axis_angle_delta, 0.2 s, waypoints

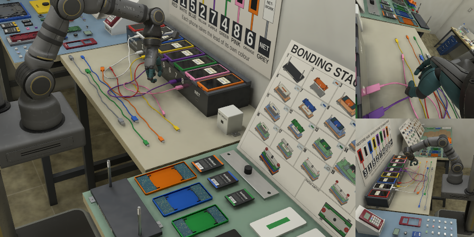R 464 -61 80, 26 -8 -96, -78 -60 -16, 10, tips 15 23 90, 14 56 92, 6 36 63. Base. Camera -144 -1317 802, 41 74 -54, 88 -47 2

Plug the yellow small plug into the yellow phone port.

position: -1.2 -7.0 -0.1; rotation: -0.07 0.16 -0.99 16.0; gripper: 1.1; thumb: 0.0 0.0 -0.1; index: 0.0 0.1 0.0; middle: 0.0 0.0 0.0
